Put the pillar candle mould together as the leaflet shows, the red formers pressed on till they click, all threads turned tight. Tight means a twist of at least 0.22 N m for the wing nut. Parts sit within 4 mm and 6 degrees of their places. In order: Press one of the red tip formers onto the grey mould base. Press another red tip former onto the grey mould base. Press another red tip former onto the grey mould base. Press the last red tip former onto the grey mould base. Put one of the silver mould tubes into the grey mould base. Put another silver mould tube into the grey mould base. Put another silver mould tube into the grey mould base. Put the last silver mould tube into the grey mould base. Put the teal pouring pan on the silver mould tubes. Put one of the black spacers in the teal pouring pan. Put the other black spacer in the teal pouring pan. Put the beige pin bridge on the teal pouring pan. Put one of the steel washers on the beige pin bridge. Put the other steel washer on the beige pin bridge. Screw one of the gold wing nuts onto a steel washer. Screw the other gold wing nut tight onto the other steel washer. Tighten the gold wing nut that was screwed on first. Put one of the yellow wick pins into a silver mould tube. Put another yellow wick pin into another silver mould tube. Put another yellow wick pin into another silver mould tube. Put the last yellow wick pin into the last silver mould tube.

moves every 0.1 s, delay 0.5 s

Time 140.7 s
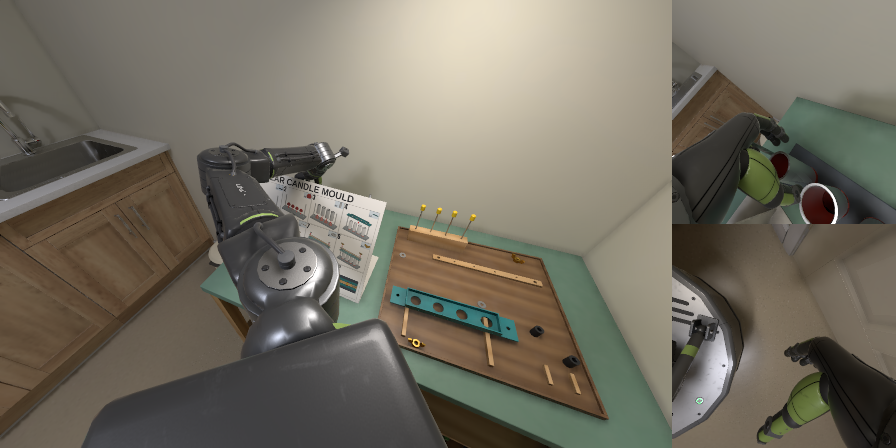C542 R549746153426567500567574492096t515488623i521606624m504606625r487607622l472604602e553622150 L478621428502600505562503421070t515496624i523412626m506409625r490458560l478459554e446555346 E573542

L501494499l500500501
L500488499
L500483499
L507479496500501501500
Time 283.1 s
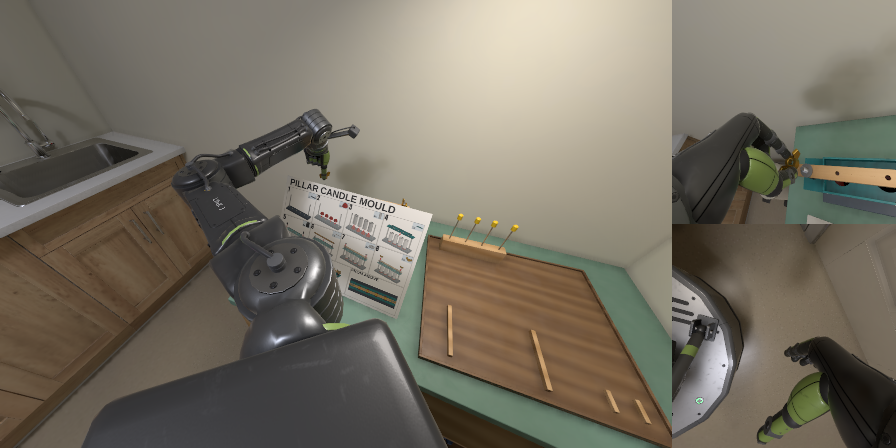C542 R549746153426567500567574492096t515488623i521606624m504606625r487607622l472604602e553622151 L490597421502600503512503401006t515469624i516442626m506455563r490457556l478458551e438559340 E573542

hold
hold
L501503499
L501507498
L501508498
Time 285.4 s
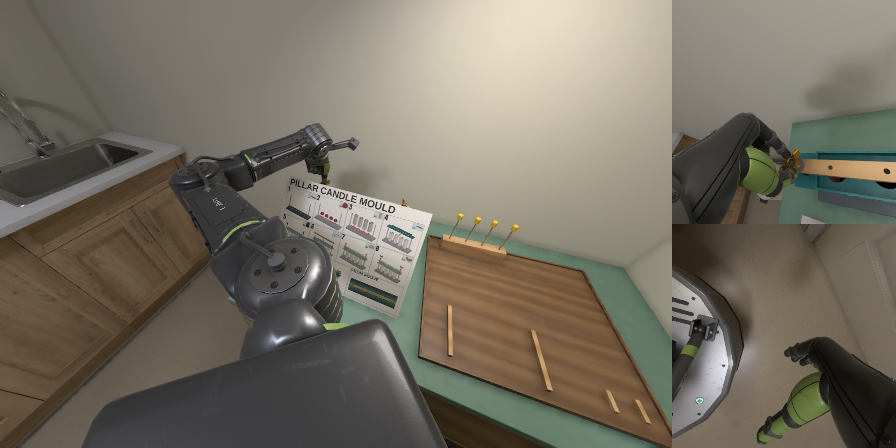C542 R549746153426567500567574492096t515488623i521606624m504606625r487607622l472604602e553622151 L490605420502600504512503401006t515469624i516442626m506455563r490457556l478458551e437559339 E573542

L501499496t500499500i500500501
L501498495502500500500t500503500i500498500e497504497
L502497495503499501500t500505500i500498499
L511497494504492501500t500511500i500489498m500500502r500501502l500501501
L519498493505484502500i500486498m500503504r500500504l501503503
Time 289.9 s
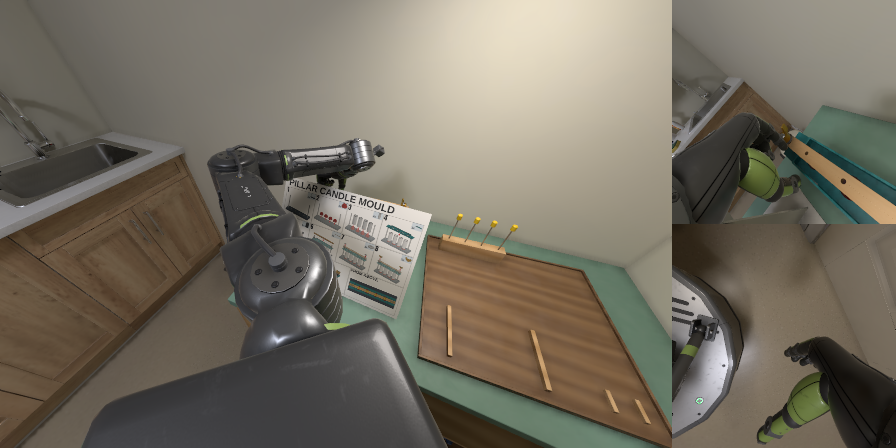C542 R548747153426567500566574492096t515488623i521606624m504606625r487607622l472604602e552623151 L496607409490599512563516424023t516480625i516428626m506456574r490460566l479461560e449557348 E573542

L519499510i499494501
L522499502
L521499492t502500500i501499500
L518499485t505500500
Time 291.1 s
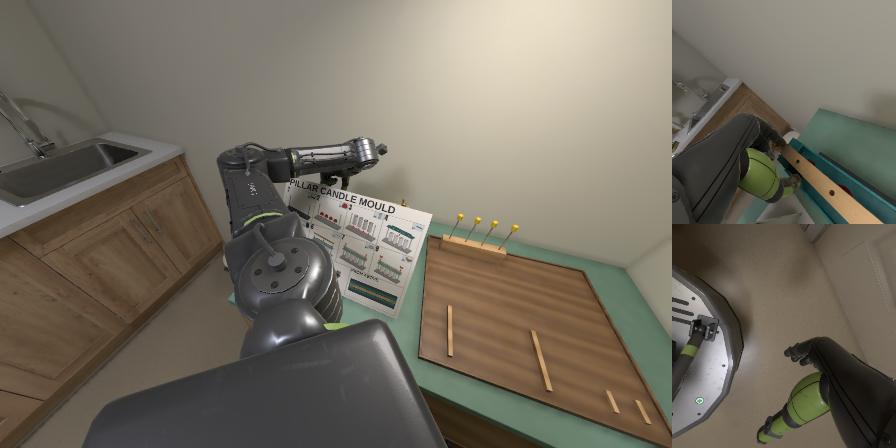C542 R549746153426567500567574492096t515488623i521606624m504606625r487607622l472604602e552622150 L500607412490599512563516424026t516480624i515421626m506456574r490460566l479461560e453556350 E573542

L504500518i499495501
L512500516500501500500i499494501
L516499508500507500500i500494501
L515498500501514500500
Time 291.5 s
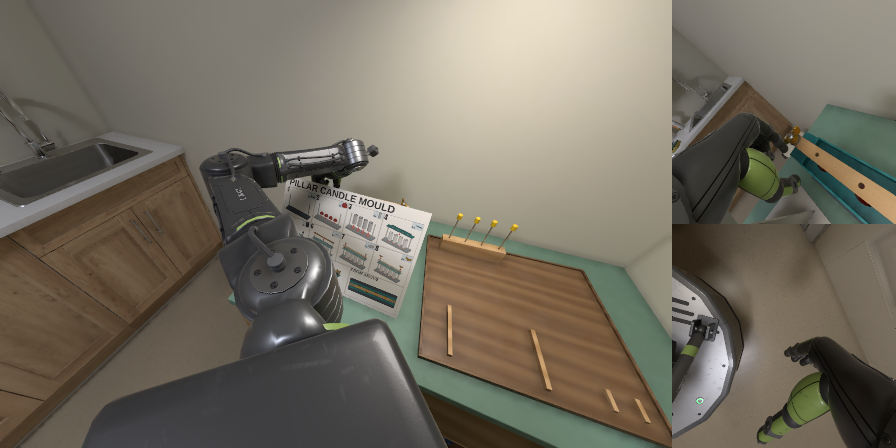C542 R549746154426567500567574492096t515488623i521606624m504606625r487607622l472604602e553622151 L493606410490599512563515424021t515480624i516432625m506456574r490460566l479461560e447558347 E573542

L506496497501517500500
L497495497500517499500
L493491498498517499500i501503500
L494487498496517498500i501504499
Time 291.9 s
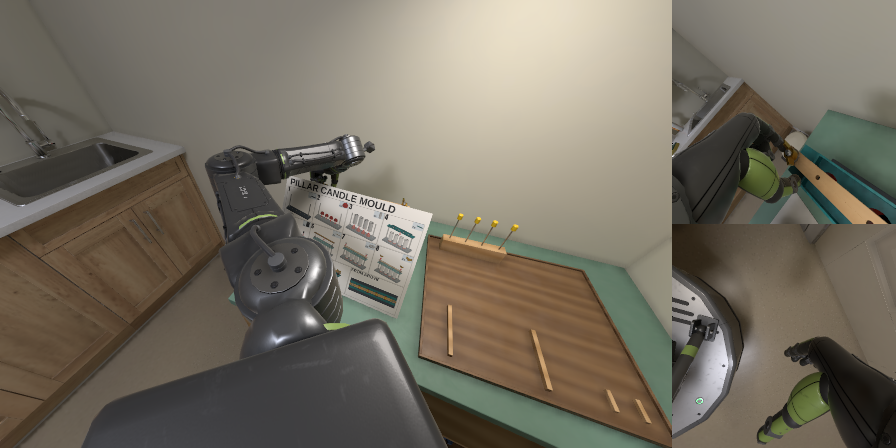C542 R549746154426567500567574492096t515488623i521606624m504606625r487607622l472604602e553622150 L492607417490599511563515424023t515480624i514428625m506456574r490460566l479461560e450557349 E573542

L496486499494517498500e485506488
L497488499494515498500
L496493502495509498500
L495497504495504499500
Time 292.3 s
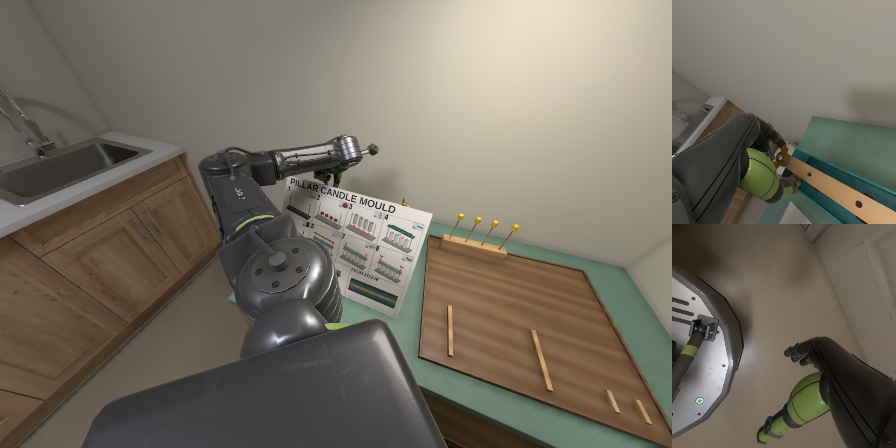C542 R549746153426567500567574492096t515488623i521606624m504606625r487607622l472604602e553622150 L495606417493599513545515412026t515480624i515423626m506456574r490460566l479461560e446557346 E573542

L496499505496501499500i499500501
L497500505496500499500
hold
hold
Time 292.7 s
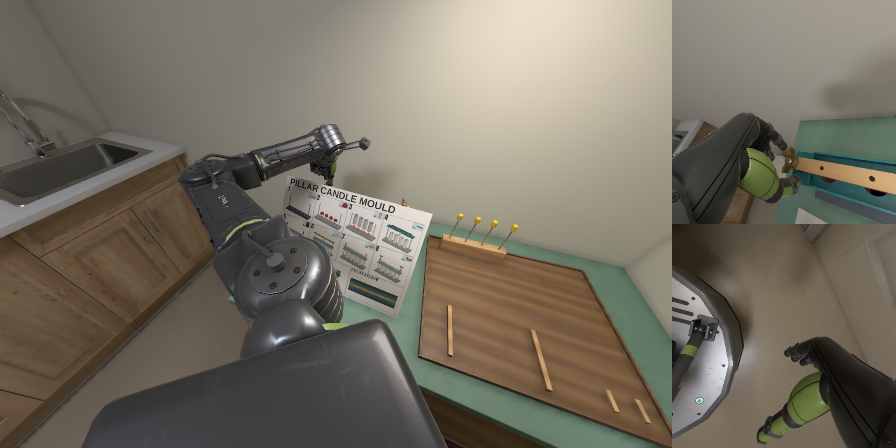C542 R549746153426567500567574492096t515488623i521606624m504606625r487607622l472604602e553622151 L493601417498600507523507403024t515480624i516427625m506456574r490460566l479461560e440559341 E573542

hold
L501503499t500488500i500507500
L501507500
L500509500t500493500i500508500
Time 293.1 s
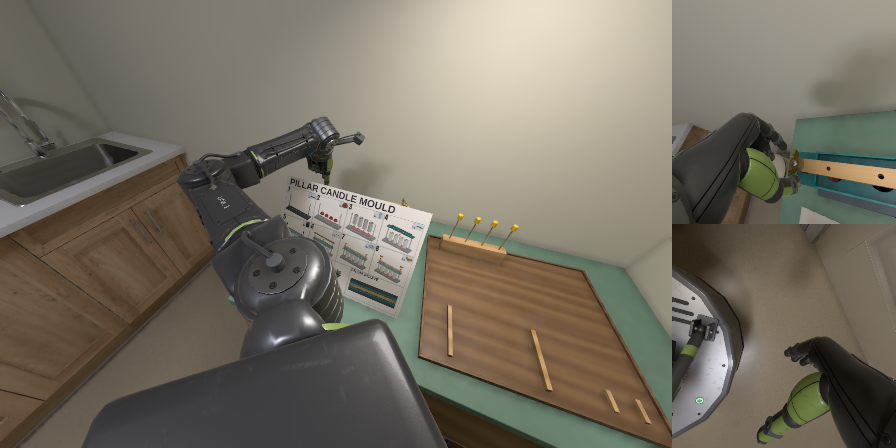C542 R549746153426567500567574492096t515488623i521606624m504606625r487607622l472604602e553622150 L491601419500600500520500402024t515480624i515426626m506456574r490460566l479461560e440559342 E573542

L501509500
L501507499t500497499i501507498m500500499r500500499l500500499
L501505499500502500500t500498500i500504500m499500500r500500501l501500500
L500502499500512500500t500497499i500505499r500500499
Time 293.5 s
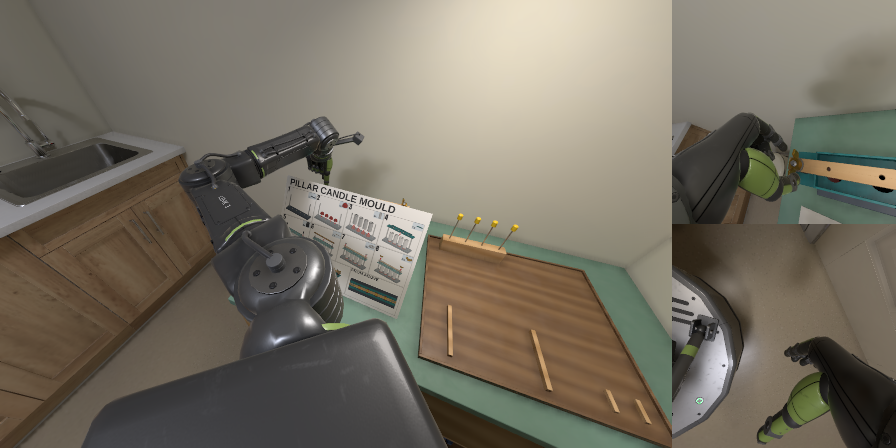C542 R549746153426567500567574492096t515488623i521606624m504606625r487607622l472604602e553622151 L491602419500600500520500402016t515474625i515430626m506456574r490460566l479461560e440559342 E573542

L500500499501522500500t501494498i501508498m500500497r500500498l500499498
L500499499501524500500t500496499i501506498r500500497l500500497
L500499499500522500500t499497499i501504499m500500497r500500497e492506492
L500499499500521500500t499496499i501504499m500500497r500500497l501500498
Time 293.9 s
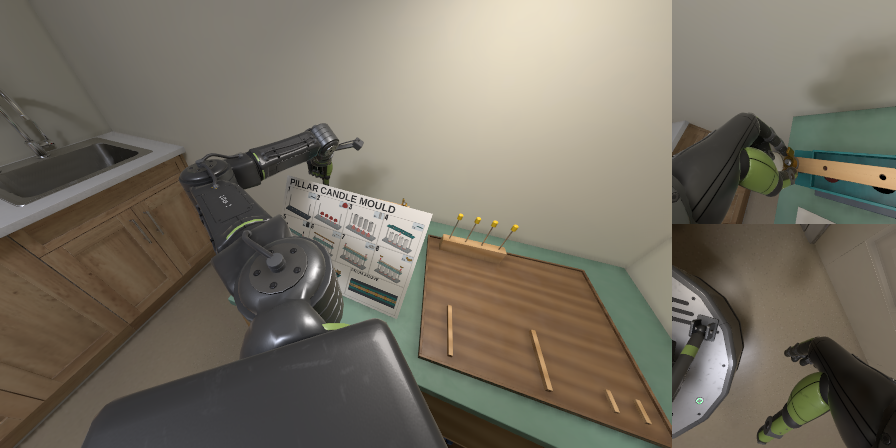C542 R549746153426567500567574492096t515488623i521606624m504606625r487607622l472604602e553622150 L491606419500600500519500402007t515469624i515438625m506456574r490460565l479461559e440559342 E573542

L501499499500521499500i501505499m500500497r500500497l501499498
L501498499500521499500t498497499i500504499m500500497r500499498
L501498499500521500500r500499498l500499499
L501499499501521500500l500499499
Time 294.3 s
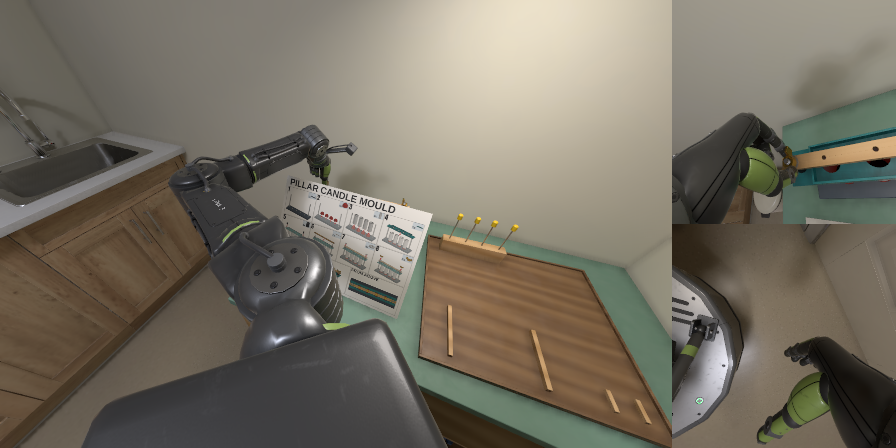C542 R549746153426567500567574492096t515488623i521606624m504606625r487607622l472604602e553622150 L491607420499600500490500400006t516469624i515439625m506456571r490460563l479461557e437559339 E573542

L501499499501521500500
L501498499500521500500t498496499i501505498
L501498499500521500500
L501498499500521500500
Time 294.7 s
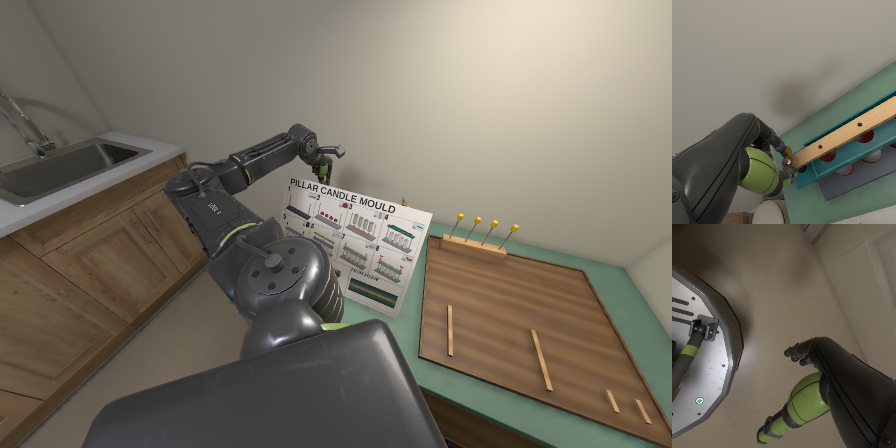C542 R549746153426567500567574492096t515488623i521606624m504606625r487607622l472604602e553622150 L491607420500600500461500408006t516469624i515439625m506456568r490459560l479460555e435561337 E573542

L501498498500521500500t498497499i501504499e510507508
L501498498500522500500
L501498499501522500500i501506499
L501498499501521500500t499495499
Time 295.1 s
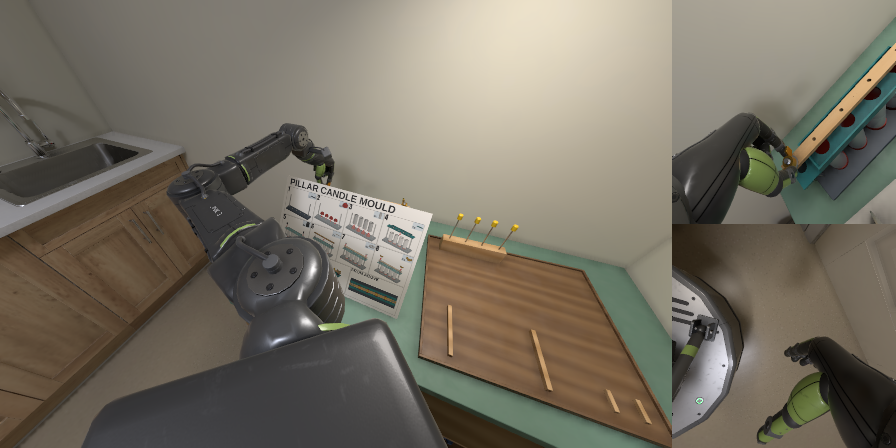C542 R549746153426567500567574492096t515488623i521606624m504606625r487607622l472604602e553622150 L491607420500600500435500424006t516469624i515439625m506456567r490459559l479459554e436562337 E573542

L501498498500521500500t499494499i501507498m500500499r500499499
L501498498500521500500t499493499i501508498m500500498r500499498l500500499
L501498499501521500500t499493498m500500497l500499498
L501498498504521501500m500499498r499499498
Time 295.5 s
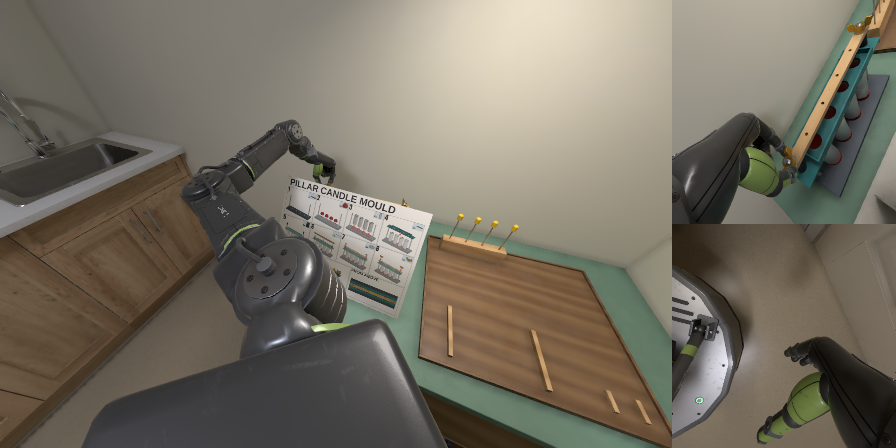C542 R549746153426567500567574492096t515488623i521606624m504606625r487607622l472604602e553622150 L491607419500600500415500447006t516469624i515438625m506456567r490459559l479459554e439565340 E573542

L502499497508521501500t498495499i501507498l500500499
L501499496510521500500t497496499i501505498m500500501r500500501l500501501
L500499496511520500500t497497499i501504499m500501503r500501502
L500499497511520499500i500503499m500501504r500501503l501501503
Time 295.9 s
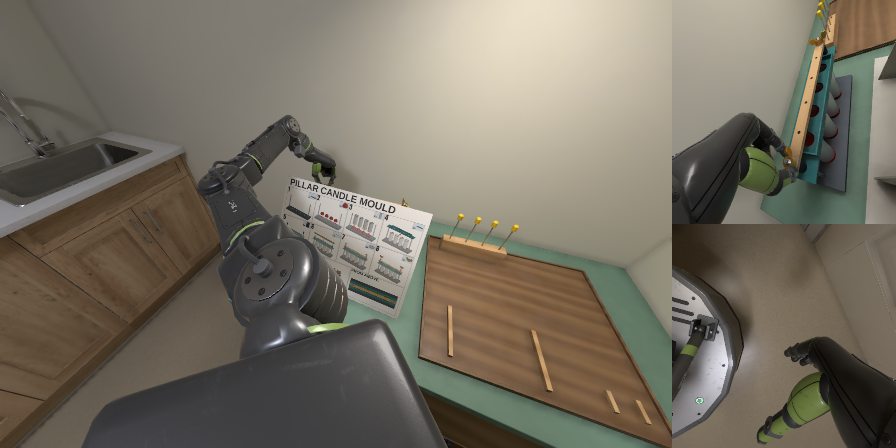C542 R549746153426567500567574492096t515488623i521606624m504606625r487607622l472604602e553622150 L491607419500600500403500475006t517468624i515439626m506456566r490458558l479459553e445564344 E573542

L500499497510521498500r500501503
L500499497510521497500t497496499i501505499m500500502
L499499497510521497500t497494499i501507499
L499499498510521496500t497492498i501508498m500500499r500499499l500500499
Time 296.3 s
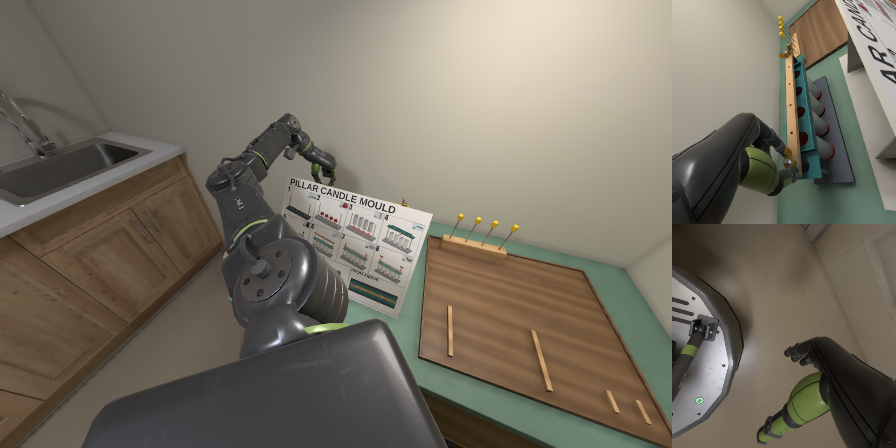C542 R549746153426567500567574492096t515488623i521606624m504606625r487607622l472604602e553622150 L491607419501599512400500506007t518469624i515439625m506455565r490458558l478459553e449563347 E573542

L499500498509521495500t497494498i501507498m500500498r500499498
L499500498507521496500t496495499i501506499
L499500499505520497500t496496499i501504499m500499500
L500500499502513499500t495496499i500503499m500500501r500501501l500500501
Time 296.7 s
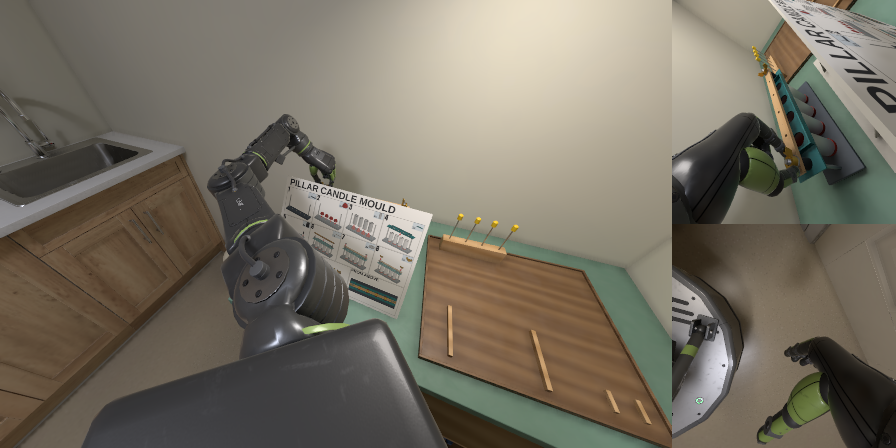C542 R549746153426567500567574492096t515488623i521606624m504606625r487607622l472604602e553622150 L491607419510596525406500535007t519469624i515439625m506456568r490459561l479460555e449564347 E573542

L500500499501505500500t494497499m500500502r500501502
Lm500501503r500501503l501500502
Ll501501502
L500500498500498501500i500503500m500500502r500500502l500500502
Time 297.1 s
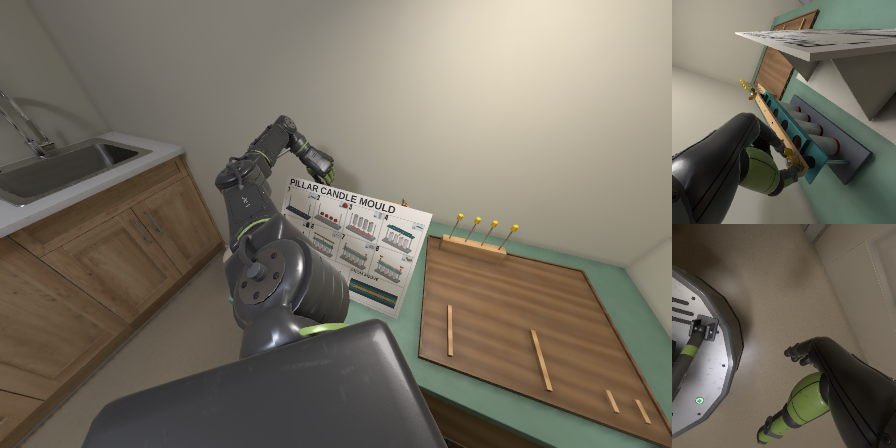C542 R549746153426567500567574492096t515488623i521606624m504606625r487607622l472604602e553622151 L491607419524592531421500562007t520470625i515439626m507456567r490458559l478460554e453564349 E573542

L500499498497489503500t494500500i500500499m500500502r500500502l500500502
L499498497495480504500t494504500i500495500m500500502r500500502l500500502
L500494497495480504500t496507500i500491500m500500502r500500502
L500489498495485503500t498508500i500491500m499500502r500500502l500500501
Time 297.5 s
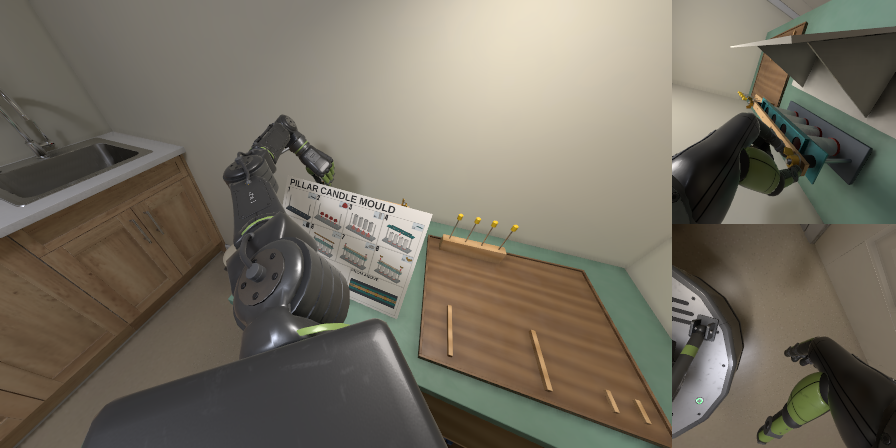C542 R549746153426567500567574492096t515488623i521606624m504606625r487607622l472604602e553622151 L491607419528591530426500568007t521470624i515438626m507457570r490459562l479460556e456562351 E573542

L501485499497492502500t500505500i500494500
L501485499t500502500i500498500m500500501
L501490500
hold
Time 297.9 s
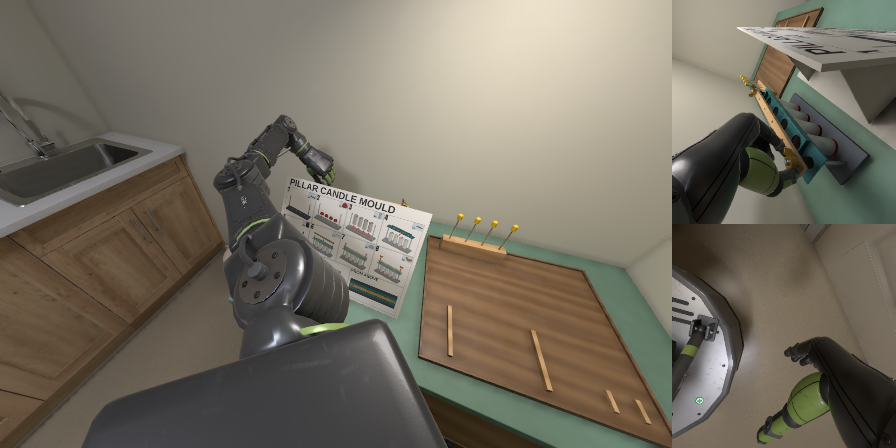C542 R549746153426567500567574492096t515488623i521606624m504606625r487607622l472604602e553622150 L490607419518594530415500552011t516472624i515436625m507457572r490459564l478460558e452563349 E573542

hold
hold
L502498498499489501500e492508494
L502498499498477501500
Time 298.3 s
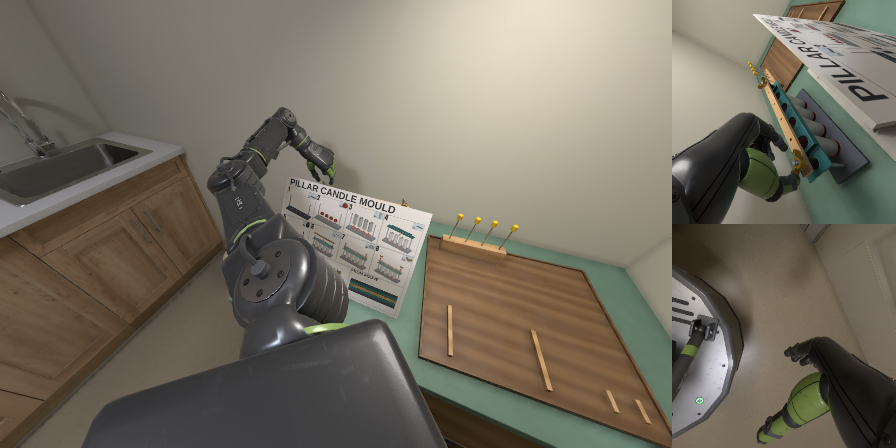C542 R549746153426567500567574492096t515488623i521606624m504606625r487607622l472604602e553622151 L490601419513595528410500543020t515478624i515428626m506457574r490459566l478460559e449563348 E573542

L501498499497472501500
L501498499497472500500
L502498499498472500500
L502499500497472500500
L502499500497472500500
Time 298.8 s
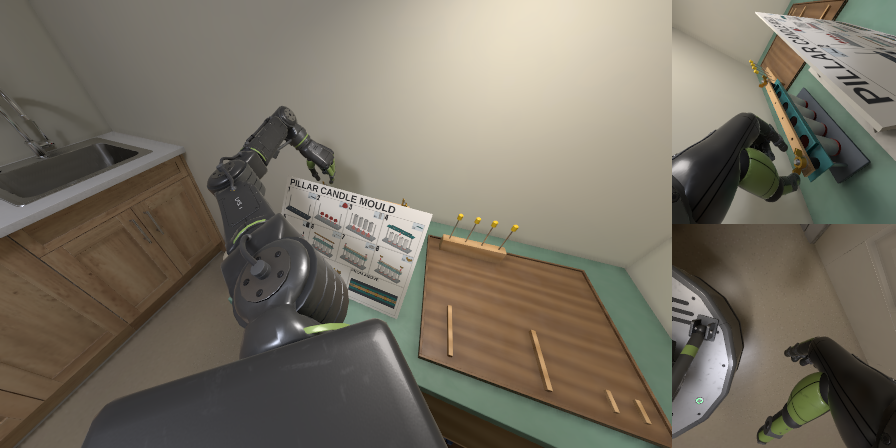C542 R549746153426567500567574492096t515488623i521606624m504606625r487607622l472604602e553622150 L491601419511595528408500538020t515478624i515429626m506457574r490459566l478460559e448564347 E573542

L502499500497472499500
L502498500498472499500
L501499501498471499500e494497495
L502499500498471498500
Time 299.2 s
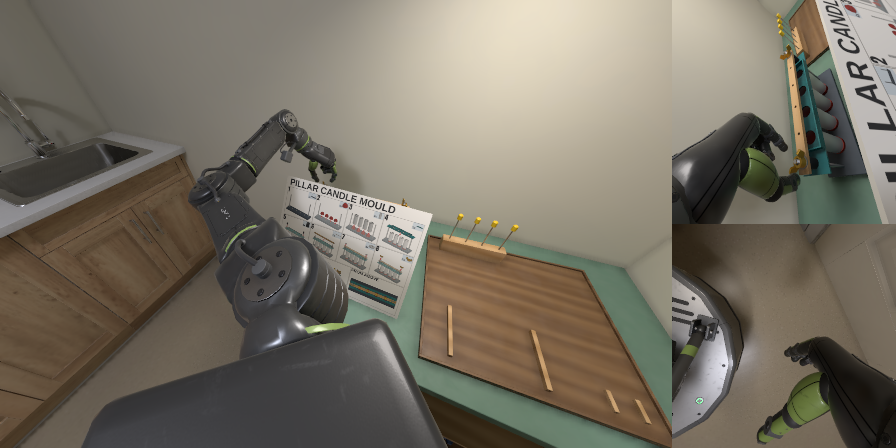C542 R549746153426567500567574492096t515488623i521606624m504606625r487607622l472604602e553622151 L491601419499596526400500498020t515478624i515429626m506457574r490459566l478460559e441566341 E573542

L502499500498472498500
L501499500498472498500
L501499501498472498500
L501499501498472498500e505497505
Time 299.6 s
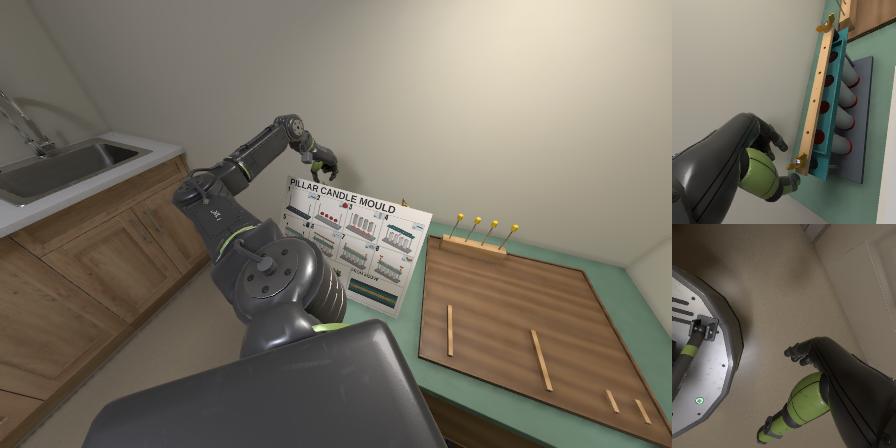C542 R549746153426567500567574492096t515488623i521606624m504606625r487607622l472604602e553622151 L490601419490597520409500458020t515478624i515429626m506457574r490459566l478460559e436565337 E573542

L501499500498472498500
L501498500499471497500
L501498500500471497500
L501499500500472498500e511500509
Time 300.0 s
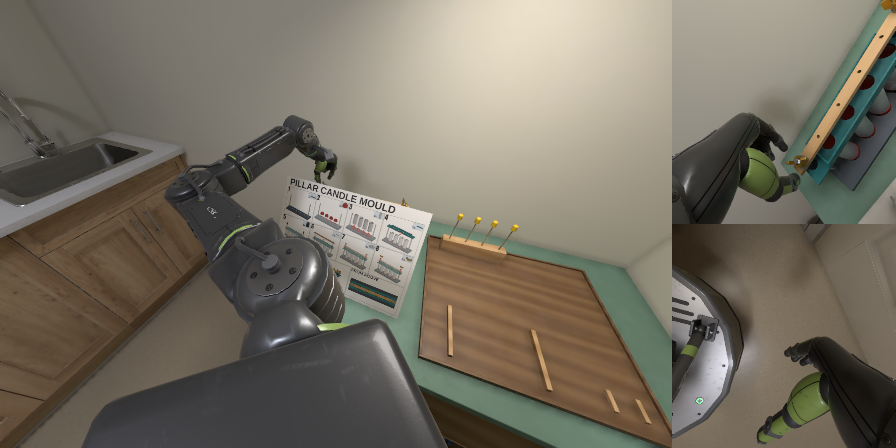C542 R549746153426567500567574492096t515488623i521606624m504606625r487607622l472604602e553622151 L491601419486598512434500425020t515478624i515429626m506457574r490459566l478460559e435562337 E573542

L500499500499472498500
L501499500500472497500
L501499500500472497500
L500499500501472498500
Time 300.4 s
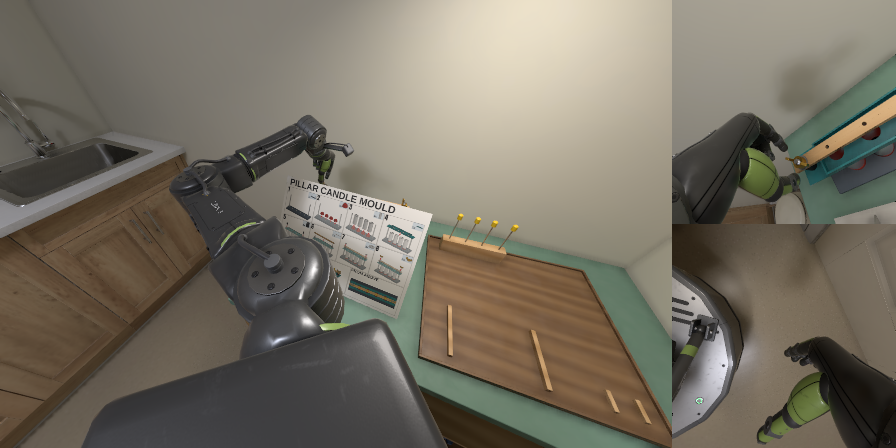C542 R549746153426567500567574492096t515488623i521606624m504606625r487607622l472604602e553622151 L490601419487599504470500404020t515478624i515429626m506457574r490459566l478460559e437561339 E573542

L500499499501473498500
L501499499501473498500
L500499499501472498500
L500499499501472498500
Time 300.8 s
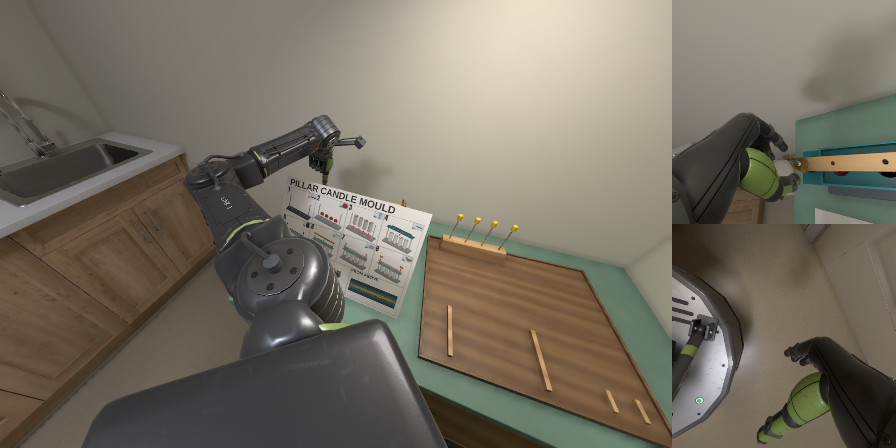C542 R549747153426567500567574492096t515488623i521606624m504606625r487607622l472604602e552623151 L491601420490600499512500401020t515478624i515429626m506457574r490459566l478460559e442560343 E573542

L500499499502472498500
L501499499502472499500
L501499499502474499500
L501499499501484499500
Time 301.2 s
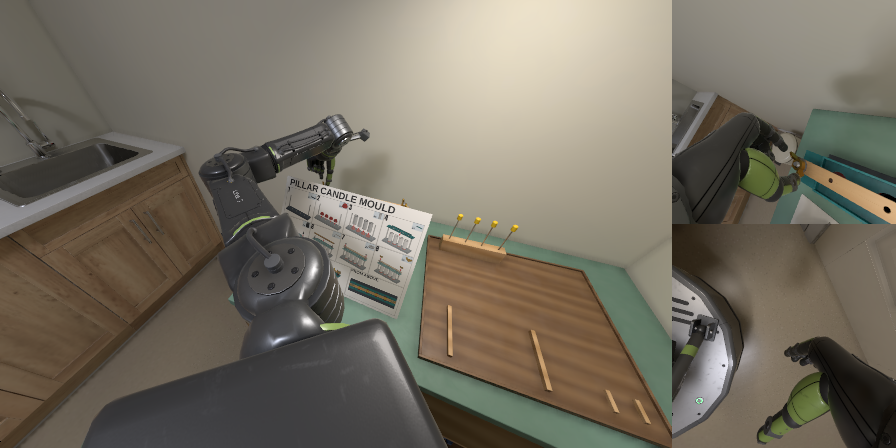C542 R549747153426567500567574492096t515488623i521606624m504606625r487607622l472604602e552623151 L491601420495600497550500414020t515478624i515429626m506457574r490459566l478460559e448558347 E573542

hold
hold
hold
hold
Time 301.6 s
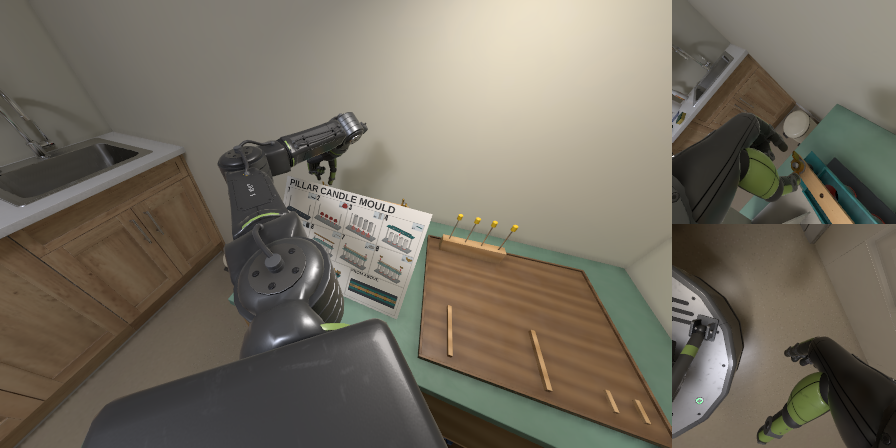C542 R549747153426567500567574492096t515488623i521606624m504606625r487607622l472604602e552623151 L490601420499600499581500442020t515478624i515429626m506457574r490459566l478460559e456556352 E573542

L501503499t500494500i500505500
L501507498
L501509498t500494500i500506500
L500509499t500495500i500506500
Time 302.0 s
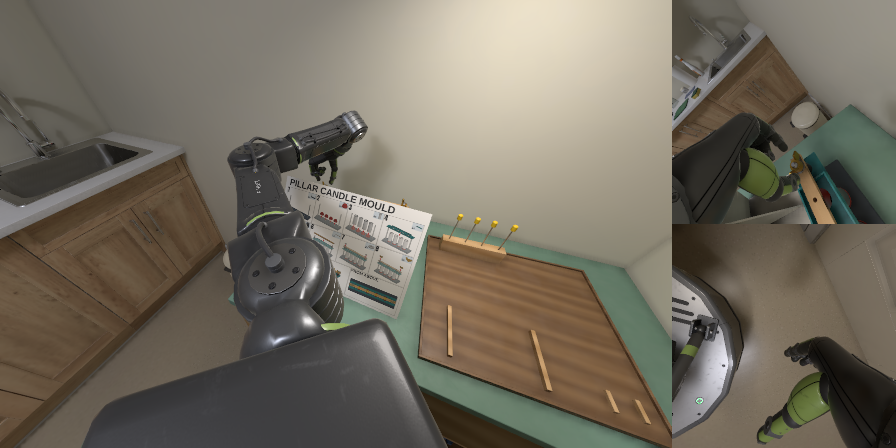C542 R549747153426567500567574492096t515488623i521606624m504606625r487607622l472604602e552623151 L491601420500600500589500454020t515478624i515429626m506457574r490459566l478460559e459555353 E573542

L500507499t500499500i500502500
L500505499500501500500t500495498i500506498m500500499r500500499
L500502499500508500500t499500500i500502500m500500501r500501500e494505497
L500499499501516500500t500496499i500505499m499500500
L500498498501520500500t500494499i501507498m500500497r500500497l501500498
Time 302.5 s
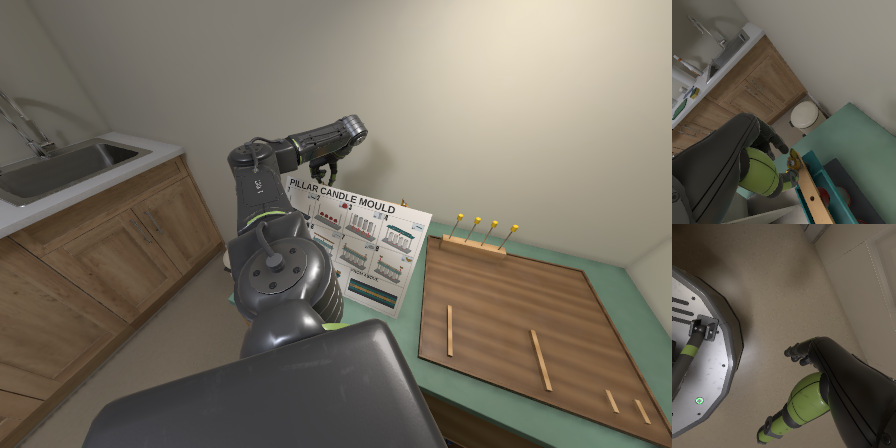C542 R549747153426567500567574492096t515488623i521606624m504606625r487607622l472604602e552623151 L491604419500600500589500454012t515472624i516433626m506457574r490459566l478460559e459555353 E573542

L500499499500521500500t500496499i501505499r500500497
L500499500500521500500t498495499i501506499m500500497r500500497l501500497
L501498500500521499500i501507498m500500497r500500497
L501499500501521499500t496493498i501508497m500500497l500500498
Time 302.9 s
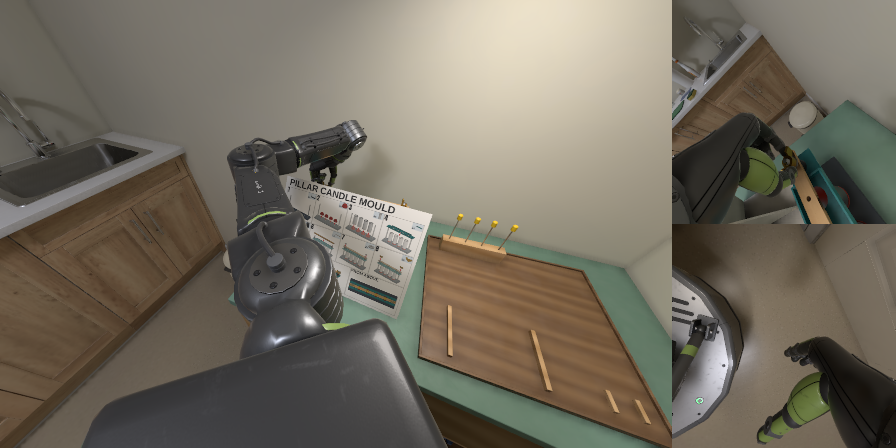C542 R548746153426567500566574492096t515488623i521606624m504606625r487607622l472604602e552622151 L491607420500600500586500450007t515469624i515438625m507457574r490460566l478460559e458556353 E573542

L501499500501520500500i501508498m500500497r500500497l500500498
L502498500500515500500t495492498m500500497r500499498l500500498
L502498500500510500500t495490497i502510497m500500497r500499498l500499498e494506495
L502499500501508500500m500500497r500499498l500499498
